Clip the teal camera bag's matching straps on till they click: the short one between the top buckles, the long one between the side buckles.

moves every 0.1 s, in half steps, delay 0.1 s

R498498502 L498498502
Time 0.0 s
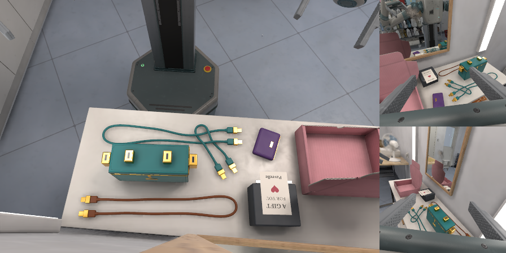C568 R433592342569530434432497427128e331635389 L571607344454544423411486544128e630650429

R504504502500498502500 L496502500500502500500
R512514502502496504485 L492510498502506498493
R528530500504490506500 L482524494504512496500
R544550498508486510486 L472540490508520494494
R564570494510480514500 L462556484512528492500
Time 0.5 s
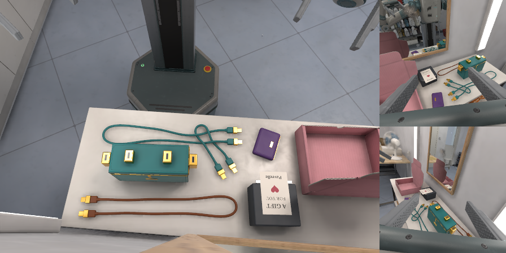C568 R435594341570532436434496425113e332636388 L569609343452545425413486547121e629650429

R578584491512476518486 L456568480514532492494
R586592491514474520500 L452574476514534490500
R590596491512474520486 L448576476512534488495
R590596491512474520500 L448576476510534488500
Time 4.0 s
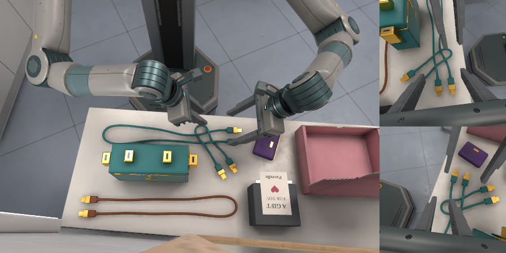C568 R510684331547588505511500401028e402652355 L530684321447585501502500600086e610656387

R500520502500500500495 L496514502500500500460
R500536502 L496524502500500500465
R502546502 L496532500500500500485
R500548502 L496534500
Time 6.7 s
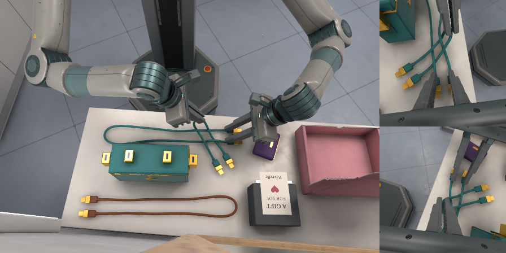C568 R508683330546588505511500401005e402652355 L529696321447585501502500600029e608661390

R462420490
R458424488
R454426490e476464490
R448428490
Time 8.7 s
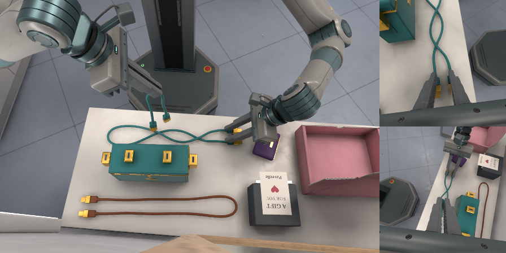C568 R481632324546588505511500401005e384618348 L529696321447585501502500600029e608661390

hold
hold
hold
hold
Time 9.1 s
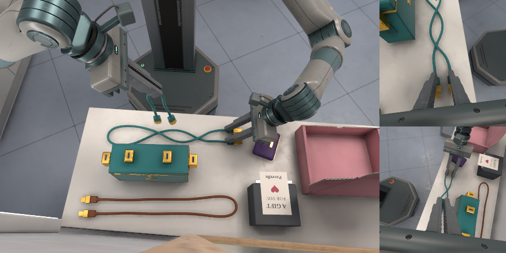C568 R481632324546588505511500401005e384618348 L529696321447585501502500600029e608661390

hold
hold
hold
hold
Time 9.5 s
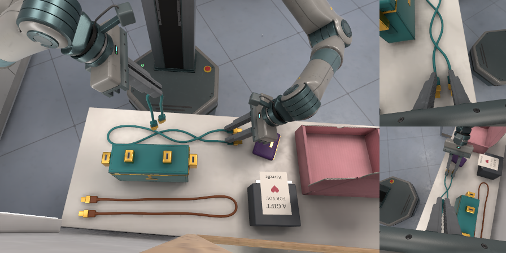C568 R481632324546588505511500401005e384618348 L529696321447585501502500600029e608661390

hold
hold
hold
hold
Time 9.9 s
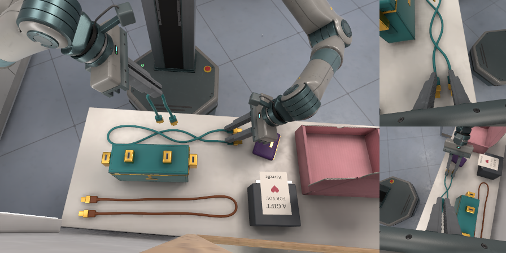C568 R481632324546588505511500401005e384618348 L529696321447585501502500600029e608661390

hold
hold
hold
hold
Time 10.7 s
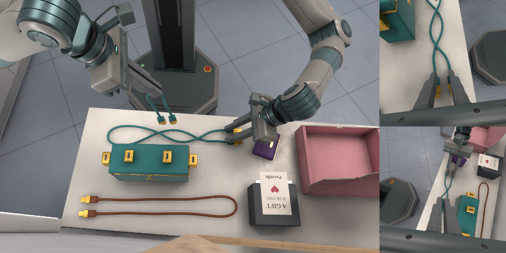C568 R481632324546588505511500401005e384618348 L529696321447585501502500600029e608661390

hold
hold
hold
hold
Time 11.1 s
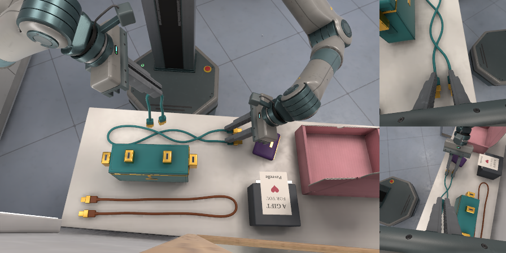C568 R481632324546588505511500401005e384618348 L529696321447585501502500600029e608661390

hold
hold
hold
hold
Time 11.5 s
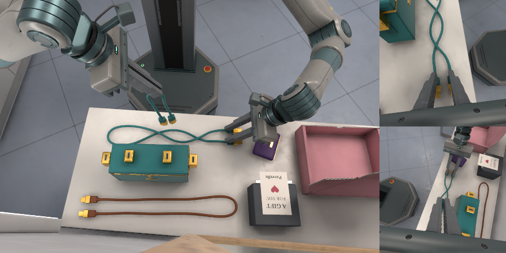C568 R481632324546588505511500401005e384618348 L529696321447585501502500600029e608661390

hold
hold
hold
hold
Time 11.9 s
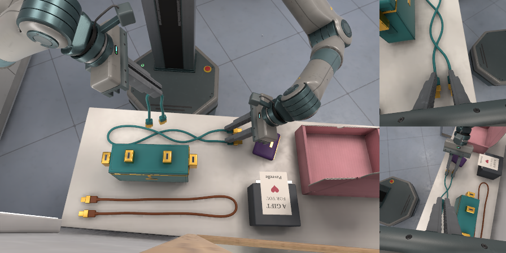C568 R481632324546588505511500401005e384618348 L529696321447585501502500600029e608661390

hold
hold
hold
hold
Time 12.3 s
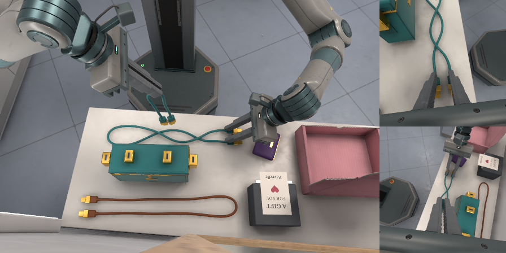C568 R481632324546588505511500401005e384618348 L529696321447585501502500600029e608661390

hold
hold
hold
hold
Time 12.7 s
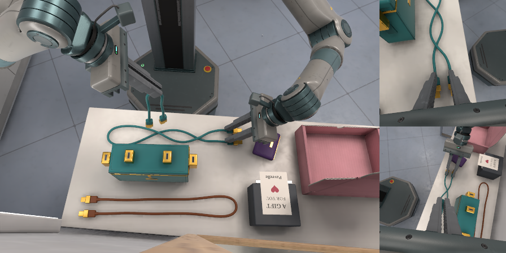C568 R481632324546588505511500401005e384618348 L529696321447585501502500600029e608661390

hold
hold
hold
hold
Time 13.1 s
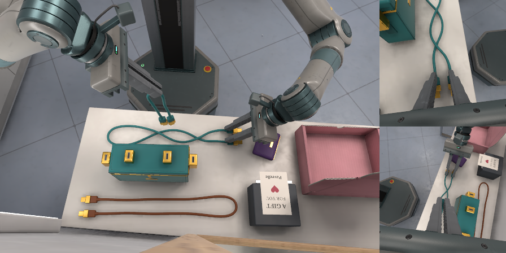C568 R481632324546588505511500401005e384618348 L529696321447585501502500600029e608661390

hold
hold
hold
hold
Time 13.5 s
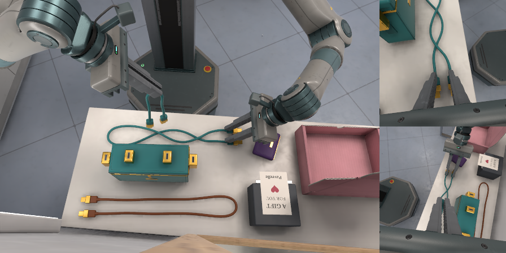C568 R481632324546588505511500401005e384618348 L529696321447585501502500600029e608661390

hold
hold
hold
hold
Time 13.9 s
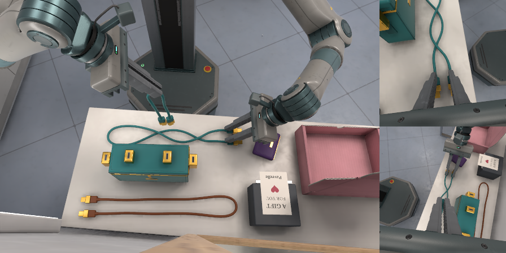C568 R481632324546588505511500401005e384618348 L529696321447585501502500600029e608661390

hold
hold
hold
hold
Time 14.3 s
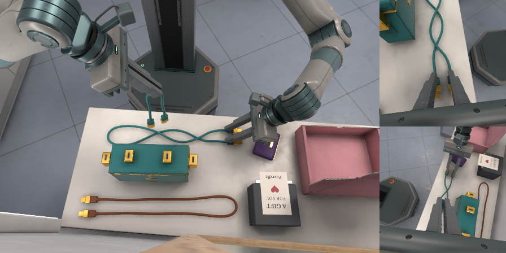C568 R481632324546588505511500401005e384618348 L529696321447585501502500600029e608661390

hold
hold
hold
hold
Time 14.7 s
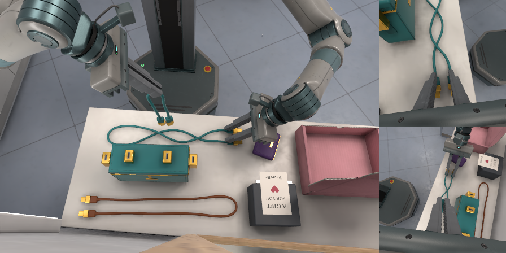C568 R481632324546588505511500401005e384618348 L529696321447585501502500600029e608661390

hold
hold
hold
hold
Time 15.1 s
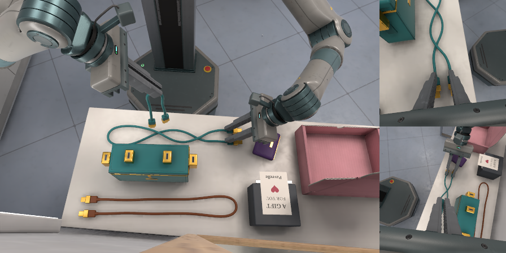C568 R481632324546588505511500401005e384618348 L529696321447585501502500600029e608661390

hold
hold
hold
hold
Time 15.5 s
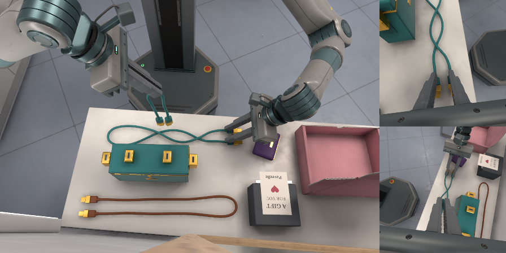C568 R481632324546588505511500401005e384618348 L529696321447585501502500600029e608661390

hold
hold
hold
hold
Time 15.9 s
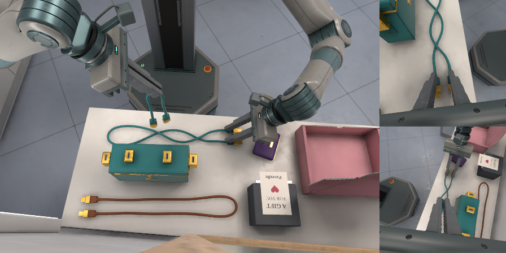C568 R481632324546588505511500401005e384618348 L529696321447585501502500600029e608661390

hold
hold
hold
hold
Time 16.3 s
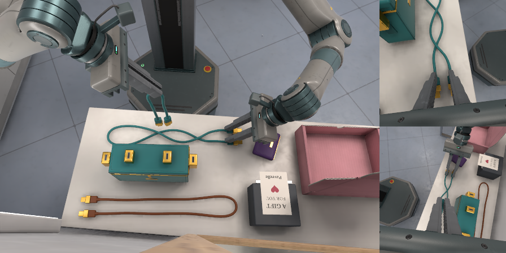C568 R481632324546588505511500401005e384618348 L529696321447585501502500600029e608661390

hold
hold
hold
R508498502 L500496502500502498500
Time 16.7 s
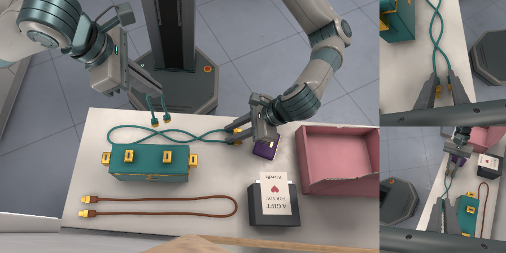C568 R481632324546588505511500401005e384618348 L529696321447585501502500600029e608661390

R520498500 L502488502500502496500
R542500496500500498500 L508472500500506494500
R564502492 L516454496498510490500
R586504487500500496500 L530444490498514486500
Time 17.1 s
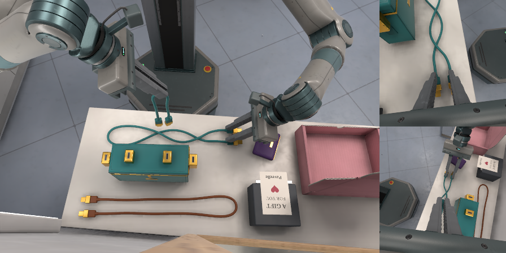C568 R486633323547588506511500401005e386618348 L530694321449586502504500600029e608660389

R598508481500502494500 L542442484498518482500
R602512473500502492500 L560446476498524478500
R598514465500504492500 L574450470496528472500e506424450
R588516457498504492500 L584456465494532470500e514408454
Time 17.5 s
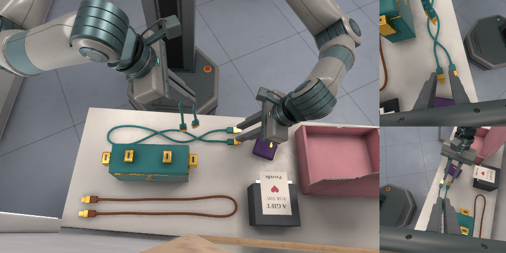C568 R502634319549587506511501401005e399617345 L538685317459591506516500599029e608653382

R578520449498506490500 L590462463492534468500e518400462
R564522440498506490500 L590468463490534468500e516406470
R554524430500506488500 L584470463488534466500e512414474
R544526426500506490500 L578470465486534468500e508428480
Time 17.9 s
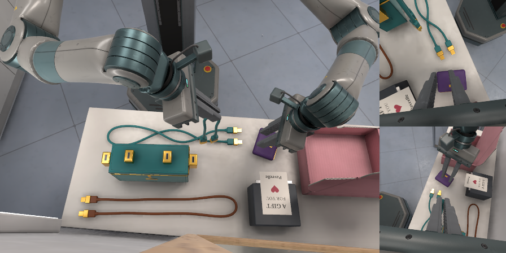C568 R515638311553585505509500400005e411618344 L551679311476597508533500594029e611637375

R537530424498506490500 L570472470486532470500e508436486
R538532428498506492500 L558474476488528474500e506452492
R536536432 L542478482488522480500
R536538438 L524484490492514486500
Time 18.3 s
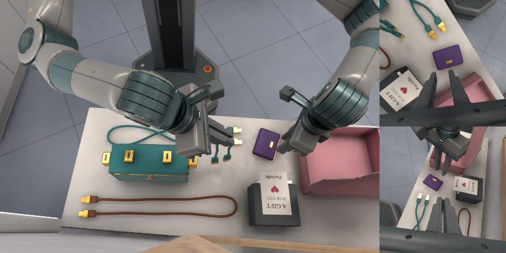C568 R523644297558581504506501400005e421619345 L565675305496600503552500585029e613625373

R534542446 L510492496496508492500
R526544462
R514544484498500500500
R498540516498498504500 L498496502
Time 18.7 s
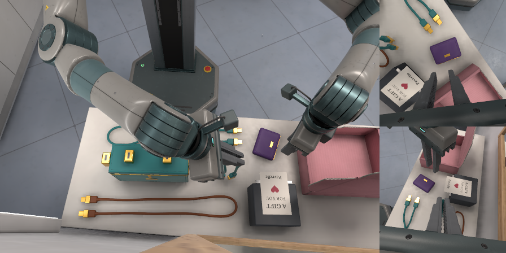C568 R529651288558581503505500400005e432617346 L567673304501600500557500582029e613623373

R486538546498496506500
R476536572498494508500
R471540590500492510500
R471550596500490510500 L498498502
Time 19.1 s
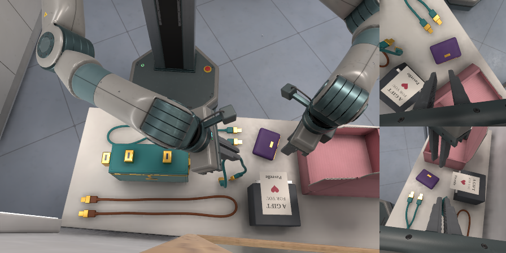C568 R527659295555583503507499400005e428623346 L567673304501600500557500582029e613623373

R471560596500490510500e460560508
R473570592500490508500
R473578586500492508500
R475584580502492506500
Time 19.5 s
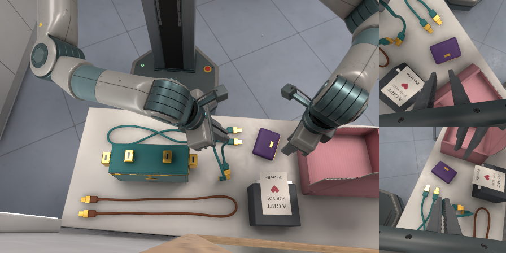C568 R523669311550586505513499401005e418633347 L567673304500600500557500582029e613623373

R476588574502494506500
R478588568
R482586560500496504500
R484576550
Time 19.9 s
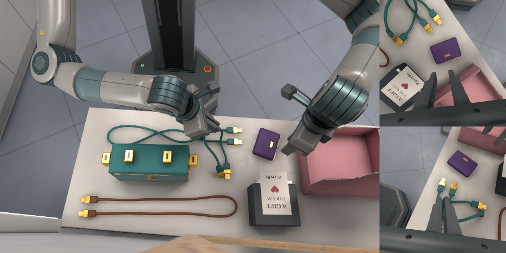C568 R519685323547588507516500401005e412644351 L567673304501600500557500582029e613623373

R488562540
R490544526
R494526516500500500521
R496512508
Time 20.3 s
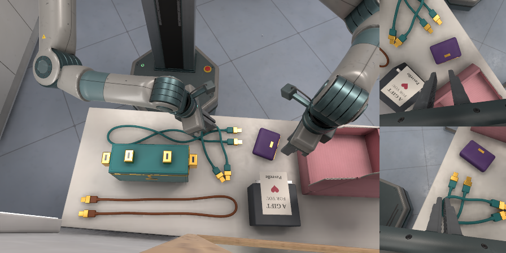C568 R518695329546588508517500401008e408651354 L567673304501600500557500582029e613623373

hold
hold
hold
R498492502
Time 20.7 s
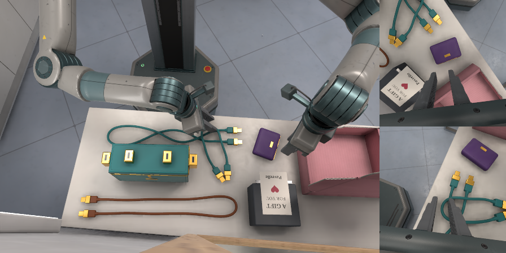C568 R518696330546588508517500401026e408653355 L567673304501600500557499582029e613623373

R498484502
R498464502
R498450502
R498448504
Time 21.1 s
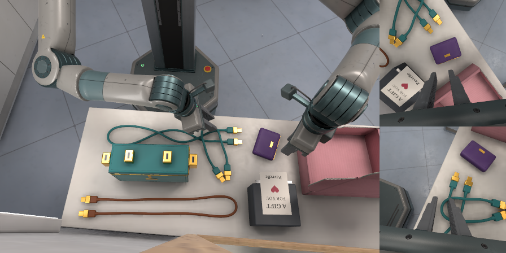C568 R517693330546588508517500401026e408651354 L567673304501600500557499582029e613623373

R498458504
R498472502
hold
hold
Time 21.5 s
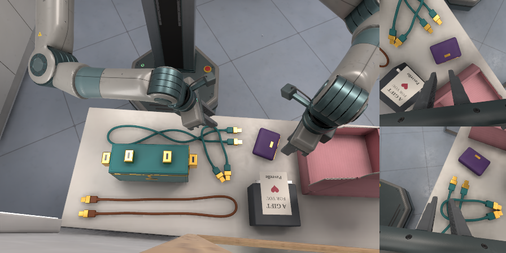C568 R517687330546588508517500401026e408647352 L567673304501600500557500582029e613623373

hold
hold
R496498504500496502500 L494498502498504500500
R490496504500490504500 L490498500496508498500
R482494506498480508500 L482500498494514494500
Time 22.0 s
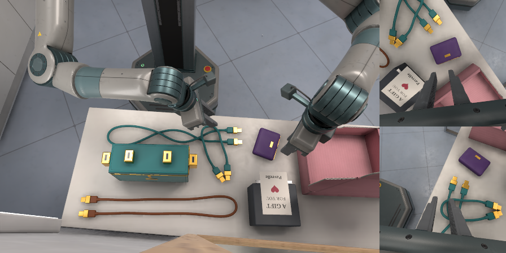C568 R517686330546589508518500402026e408647352 L567673304501600500558500582029e613623373

R472492508498472512500 L472502496492520490500
R464492510496464514500 L460504494490528488500
R460490512496460516500 L452504494488532486500
R456488512494458518500 L446506494488534488500
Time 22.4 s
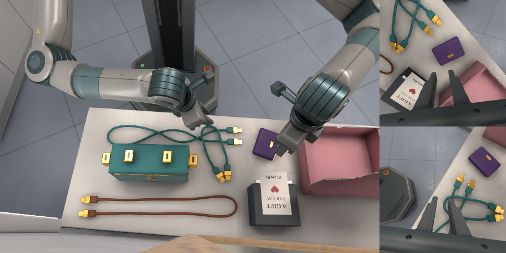C568 R514686331539591513531500405026e409643350 L563674303505600495566500575029e612624371

R454486512494456520503 L442508496486536488500
R454484510492456520500e516466490 L440510498486536488500
R454484508492456518500 L438512498484536488500
R452484506492456518500 L436512498484536490500
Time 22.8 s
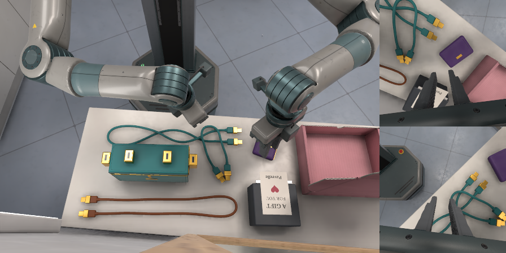C568 R505683333523596518557502418029e411636348 L553676302511598484582500558029e608625368

R450484506490456516500 L434514498484536492500
R450482504488456516500 L434516500484536492500
R450482504488456516500e494448488 L436518500482536492500
R450480502486456514500e490434486 L440518500482536494500
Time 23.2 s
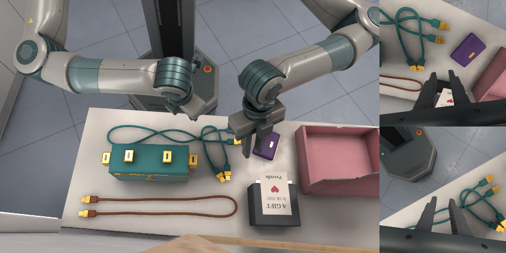C568 R497681334509598516576504436029e411631347 L542679301511595472592500539029e605628365

R448478502486456514500e484434488 L446520500482536494500
R448476502484456512500e478426490 L452520500480536496500
R448476502484458512500e478430492 L456522500480536496500
R452476500486460510500 L466522500482534498500
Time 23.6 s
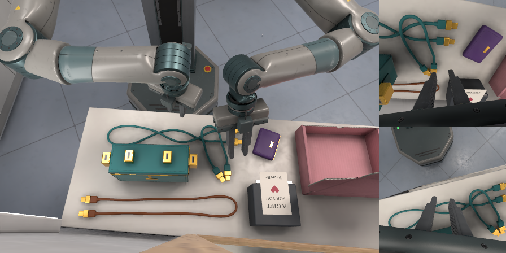C568 R489678334497600508590506457029e408619344 L533683301507591460598500518029e603631365

R458478500488466508500 L474518500484530498500
R468482500490474506500 L484514500488522500500
R478488500494482504500 L490510502492516500500
R488492502496490502500 L494504500
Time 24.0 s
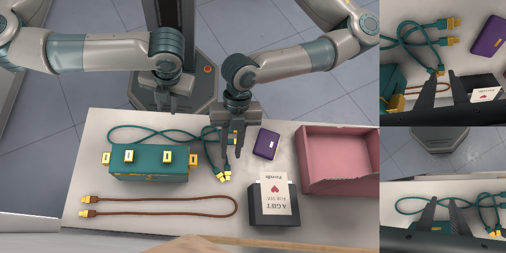C568 R482674334492600500597508475029e404611344 L529687301500587451600500501029e605634367

hold
hold
hold
L500508496
L500518490500500498497
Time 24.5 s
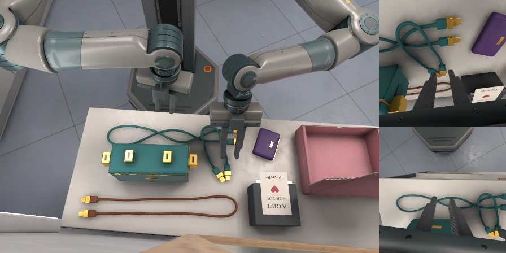C568 R481674334491600498597508478029e403610344 L528687300499587450600500499029e606634368

L500532482
L498540478
L498540482
L498536488
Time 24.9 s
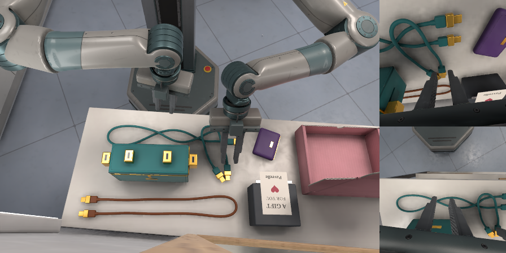C568 R481674334491600498597508478029e403610344 L528691298500587451600500499026e605637368

L500528494
L500524498
L498514498
hold
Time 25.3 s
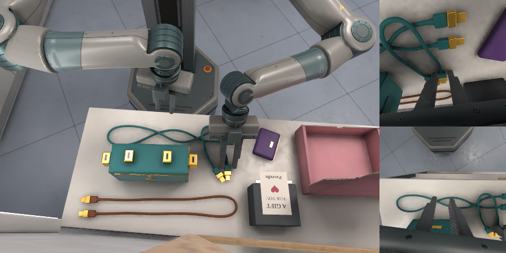C568 R481674334491600498597508478029e403610344 L528697296500587451600500499026e604639368

hold
L498498502500500500474
hold
hold
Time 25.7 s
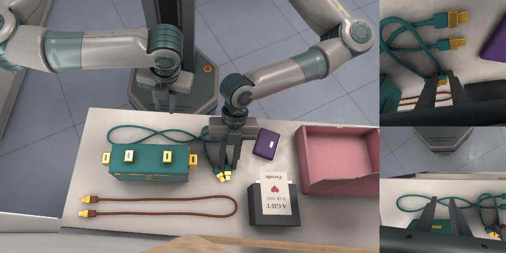C568 R481674334491600498597508478029e403610344 L528699295500587450600500499019e604640368

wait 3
R500500498498498500500 L500494502500498500500
R506502494498494500500 L502488504504496500500
R514506484496488502500 L508478506508494500500
R522508476494484502500 L514470508514490500500
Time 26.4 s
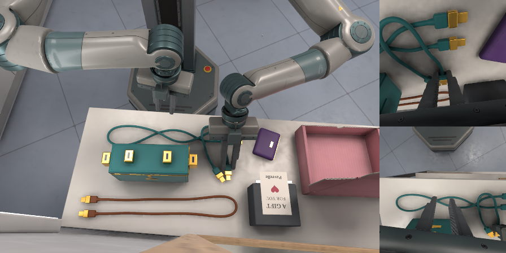C568 R481674333491600498597508479029e403610344 L529699296500587451600500500019e604639368

R534510466490478502500 L524464512522484502500
R544510454488474502500 L534460518528478502500
R556512446488470502500 L544456524532474504500
R566512436486468502500 L554454528534474506500
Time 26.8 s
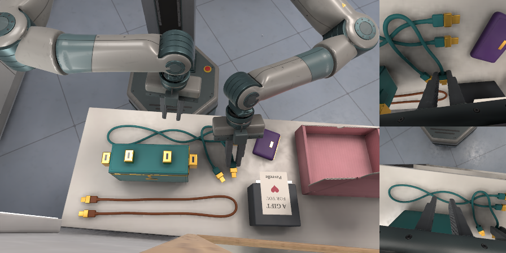C568 R487676327490599492599509490029e409610344 L532693297503592461600500508019e603635366

R576514431486466500500 L564454532534474506500
R582514427484464500500 L572454534534474508500
R584516427484464498500 L574458538532472508500
R582518427484464498500 L574460540532472510500
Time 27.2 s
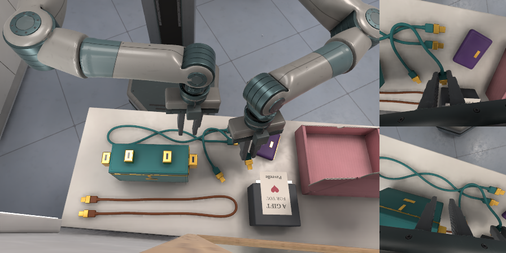C568 R499679315491598483599511509029e422609344 L543686302504598481597500524019e606629367

R574524436484464498500 L570462542532474512500
R566528444484464496500 L566466540532474512500
R552528458484468496500 L554472538528476512500
R538528468486472496500 L542476532524480510500
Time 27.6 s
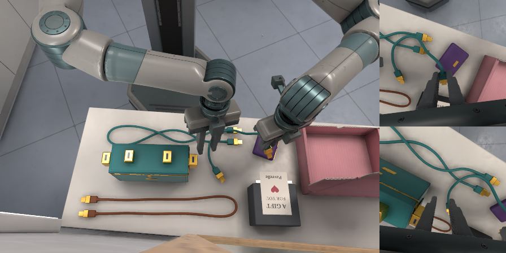C568 R513683303496596474595512529029e433611345 L556680308499600501592501539019e612625371

R522520482490480496500 L528482524518486508500
R510514490494486496500 L516488516512490506500
R504508498 L508492510
hold
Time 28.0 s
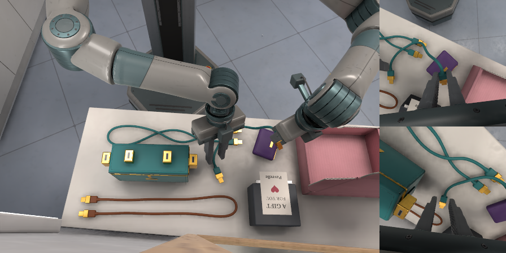C568 R518687299502595468590512541029e435614346 L562677312493599512588500548019e614623373

hold
L498498502
hold
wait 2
R498502498500506498500
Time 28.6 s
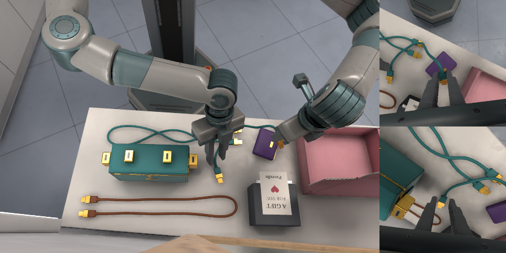C568 R518688298503594467590512542029e435614346 L563677313492599513587500549019e614623374

R500508494500512498500
R504518490500520496500
R506524486500524494500
R508528484502526492500
